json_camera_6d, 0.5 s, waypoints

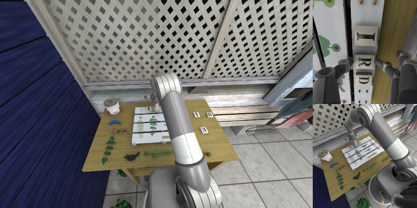R -2 31 1002, 0 70 71, -6 -71 70, 63, tips 0 -44 176, 30 96 176, 0 42 178, -30 98 175. Base. Camera 809, 0 -70 -71
{"arm": {"position": [-0.002, 0.031, 1.002], "rotation": [-0.998, 0.039, -0.042, -0.057, -0.712, 0.700], "gripper": 0.063, "thumb": [0.000, -0.044, 0.176], "index": [0.030, 0.096, 0.176], "middle": [0.000, 0.042, 0.178], "ring": [-0.030, 0.098, 0.175]}, "base": [0.000, 0.000, 0.000]}

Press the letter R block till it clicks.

{"arm": {"position": [0.001, -0.001, 1.017], "rotation": [-0.997, 0.054, -0.050, -0.074, -0.710, 0.700], "gripper": 0.046, "thumb": [0.000, -0.034, 0.176], "index": [0.030, 0.125, 0.156], "middle": [0.000, 0.033, 0.178], "ring": [-0.030, 0.125, 0.157]}, "base": [0.000, 0.000, 0.000]}
